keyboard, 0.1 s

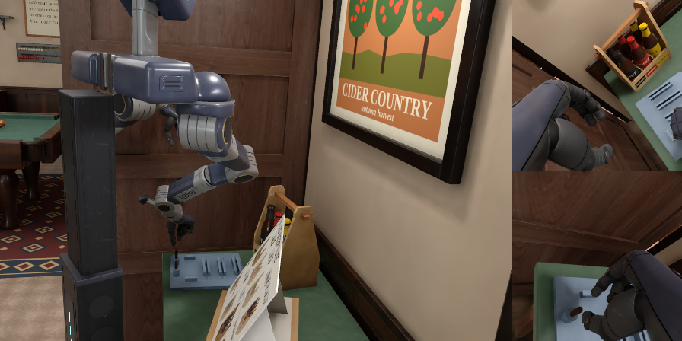R -243 678 1459, -5 100 8, 35 -5 94, 11, tips 15 29 124, 15 65 126, 6 43 74, -10 40 66, -21 39 60. L -258 346 1562, 0 100 -1, -99 0 -11, 31, tips 15 -24 125, 24 -70 125, 7 -70 125, -10 -40 66, -22 -39 59. Base. Camera 788, 2 27 96, 100 -6 0

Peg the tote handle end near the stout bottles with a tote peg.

R> a1 f7 L> x1
